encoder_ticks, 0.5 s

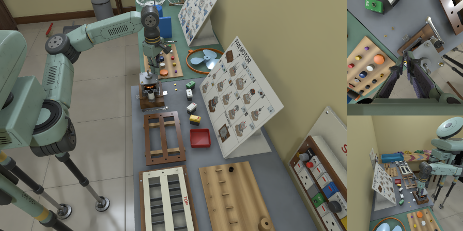R joints -95 105 77 93 74 102 40, 584 374 130, 0 0 -100, -66 -75 0, 7. Torso joints 553. Base. Camera 571 -477 770, 6 66 -75, 99 -14 -4
970,3243,2925,3103,2892,3203,2504,7,553,0,0,2048

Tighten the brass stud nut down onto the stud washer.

964,3242,2920,3115,2892,3208,2956,14,553,0,0,2048
